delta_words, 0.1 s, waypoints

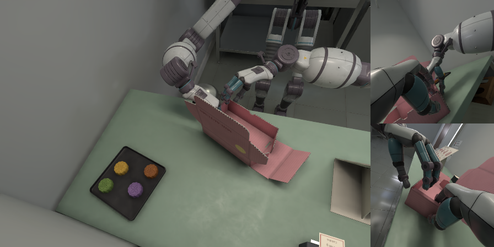R 9 742 521, 11 99 -8, 73 -14 -67, 3, tips 22 51 151, 30 75 153, 6 74 153. L 94 690 576, -58 75 -33, 63 67 40, 55, tips 22 -20 154, 30 -95 154, 6 -96 154. Base. Camera 1654, -11 82 56, 99 14 0

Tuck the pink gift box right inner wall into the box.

R right 1 down 6 near 3 tipaway 0 close 3t502522491i499485495m500496498 L right 7 up 34 away 1 tipaway 0 close 2t500498499i500501500m500501500 B500500500
